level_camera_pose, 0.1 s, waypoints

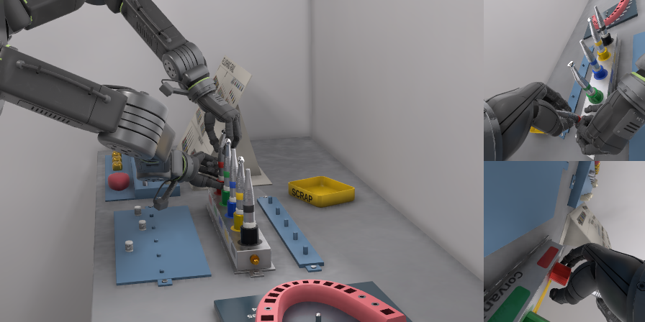R -51 460 1607, 89 42 18, -19 0 98, 41, tips 13 12 104, 20 66 105, 6 66 105, -8 33 55, -18 33 49. L -55 382 1610, -1 100 1, -87 -1 49, 8, tips 11 -29 104, 18 -50 106, 3 -49 105, -10 -44 102, -24 -45 92. Base. Camera 514, -1 25 97, 100 3 0
R487615652589542518481500598041t500500500i500500500m500500500r500500500l500500500 L486595653499600501413499549008t500500500i500500500m500500500r500500500l500500500 B500500500

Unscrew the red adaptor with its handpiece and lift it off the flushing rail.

R487615652590542509490500599041m500501500r500501501l501499501 L486595653499600500400499510000t504483494i499514495m501506497 B501500500
